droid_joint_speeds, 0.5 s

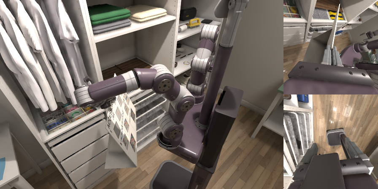R joints 87 -3 17 124 0 42 1, 73 -459 236, 0 0 -100, -100 -3 0, 93. L joints 50 -14 40 73 -138 -107 -87, 328 285 461, 23 -72 -65, -70 -59 40, 7. Torso joints 804. Base. Camera -130 697 959, 44 -64 -63, -84 -54 -4

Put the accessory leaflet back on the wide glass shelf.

[0.00, 0.00, 0.00, 0.00, 0.00, 0.00, 0.00, 0.00, 0.00, 0.00, 0.00, 0.00, 0.00, 0.00, 0.00, 1.00, 0.000, -0.018, 0.035, -0.415]
